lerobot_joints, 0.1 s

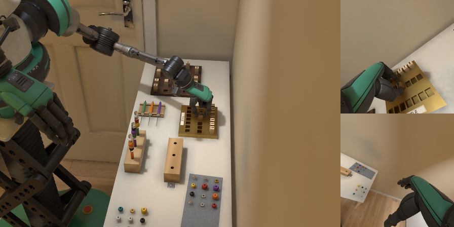R joints 99 79 -45 121 -88 104 -140, 368 -307 479, -1 0 -100, 100 0 -1, 96, tips 15 -12 123, 21 106 124, 4 106 125, -13 107 122, -28 104 102. L joints 25 40 -26 95 22 -68 40, 551 302 45, 0 0 -100, -97 -24 0, 6, tips 15 -32 125, 15 -61 126, 7 -45 63, -10 -42 56, -22 -42 51. Torso joints 304. Base. Camera 795 -789 1036, -24 71 -66, 95 31 0
{"right_j1.pos": 98.7, "right_j2.pos": 79.1, "right_j3.pos": -45.4, "right_j4.pos": 121.1, "right_j5.pos": -87.9, "right_j6.pos": 104.4, "right_j7.pos": -140.0, "right_grip.pos": 100, "right_thumb_x.pos": 15.0, "right_thumb_y.pos": -12.1, "right_thumb_z.pos": 123.1, "right_index_x.pos": 21.1, "right_index_y.pos": 105.7, "right_index_z.pos": 124.2, "right_middle_x.pos": 4.0, "right_middle_y.pos": 106.3, "right_middle_z.pos": 125.3, "right_ring_x.pos": -12.5, "right_ring_y.pos": 106.7, "right_ring_z.pos": 121.6, "right_little_x.pos": -28.1, "right_little_y.pos": 104.4, "right_little_z.pos": 102.2, "left_j1.pos": 24.6, "left_j2.pos": 40.5, "left_j3.pos": -25.6, "left_j4.pos": 95.5, "left_j5.pos": 22.0, "left_j6.pos": -67.9, "left_j7.pos": 39.9, "left_grip.pos": 6, "left_thumb_x.pos": 14.7, "left_thumb_y.pos": -32.3, "left_thumb_z.pos": 124.8, "left_index_x.pos": 15.4, "left_index_y.pos": -60.6, "left_index_z.pos": 126.2, "left_middle_x.pos": 6.5, "left_middle_y.pos": -45.3, "left_middle_z.pos": 62.6, "left_ring_x.pos": -10.5, "left_ring_y.pos": -42.4, "left_ring_z.pos": 55.8, "left_little_x.pos": -22.1, "left_little_y.pos": -41.9, "left_little_z.pos": 50.7, "t1.pos": 303.9, "forward.pos": 0.0, "left.pos": 0.0, "turn_left.pos": 0.0}

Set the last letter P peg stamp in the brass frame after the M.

{"right_j1.pos": 98.7, "right_j2.pos": 79.1, "right_j3.pos": -45.4, "right_j4.pos": 121.1, "right_j5.pos": -87.9, "right_j6.pos": 104.4, "right_j7.pos": -140.0, "right_grip.pos": 100, "right_thumb_x.pos": 14.9, "right_thumb_y.pos": -12.0, "right_thumb_z.pos": 123.1, "right_index_x.pos": 21.1, "right_index_y.pos": 105.6, "right_index_z.pos": 124.3, "right_middle_x.pos": 3.9, "right_middle_y.pos": 106.3, "right_middle_z.pos": 125.3, "right_ring_x.pos": -12.6, "right_ring_y.pos": 106.7, "right_ring_z.pos": 121.6, "right_little_x.pos": -28.2, "right_little_y.pos": 104.3, "right_little_z.pos": 102.2, "left_j1.pos": 24.5, "left_j2.pos": 40.3, "left_j3.pos": -25.7, "left_j4.pos": 95.2, "left_j5.pos": 21.8, "left_j6.pos": -67.6, "left_j7.pos": 39.9, "left_grip.pos": 8, "left_thumb_x.pos": 14.8, "left_thumb_y.pos": -31.1, "left_thumb_z.pos": 124.7, "left_index_x.pos": 15.4, "left_index_y.pos": -62.7, "left_index_z.pos": 125.2, "left_middle_x.pos": 6.5, "left_middle_y.pos": -45.2, "left_middle_z.pos": 62.4, "left_ring_x.pos": -10.7, "left_ring_y.pos": -42.6, "left_ring_z.pos": 55.6, "left_little_x.pos": -21.6, "left_little_y.pos": -41.9, "left_little_z.pos": 50.6, "t1.pos": 303.9, "forward.pos": 0.0, "left.pos": 0.1, "turn_left.pos": 0.0}
